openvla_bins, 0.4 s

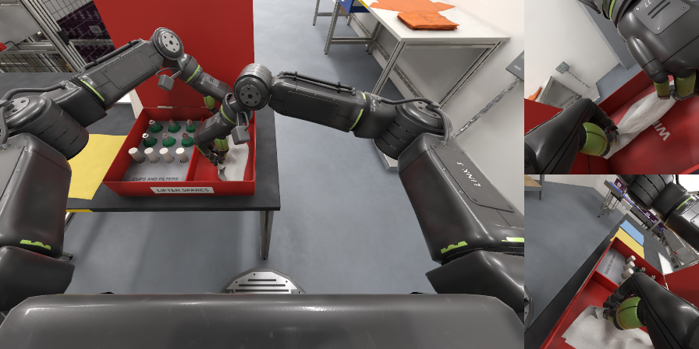R -120 -39 502, 0 58 82, -100 -2 1, 0, tips 15 38 125, 22 51 126, 5 51 126, -12 47 122, -28 49 110. L -120 -171 594, 1 57 82, -100 0 1, 0, tips 17 -45 121, 18 -56 127, 3 -43 123, -12 -47 122, -28 -49 109. Base. Head 0 55. Camera 471, 0 -57 -82

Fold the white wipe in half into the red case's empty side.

113 134 138 128 128 128 0 128 128 128 128 128 128 128 128 128 128 128 128 128 128 128 113 134 137 128 128 128 0 128 128 128 128 128 128 128 128 128 128 128 128 128 128 128 128 128 128 128 128
